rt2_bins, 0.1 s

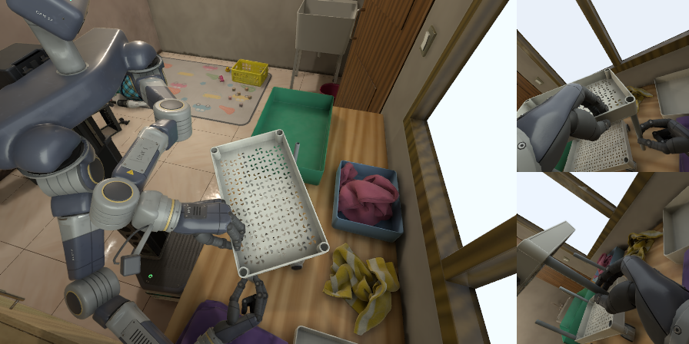R 511 -337 161, 1 99 13, 100 -1 0, 9, tips 15 36 124, 24 59 125, 6 60 125, -10 43 56, -22 42 51. L 473 -309 305, 40 -1 -91, -88 -28 -39, 0, tips 14 -39 124, 23 -52 125, 6 -50 124, -10 -43 56, -22 -42 51. Base. Camera 547 -509 788, -7 64 -76, 99 12 1

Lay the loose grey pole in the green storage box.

0 128 128 127 128 130 119 255 128 128 128 128 128 128 128 128 128 128 128 128 128 128 128 128 128 128 128 128 128 254 128 128 128 128 128 128 128 128 128 128 128 128 128 128 128 128 128 128
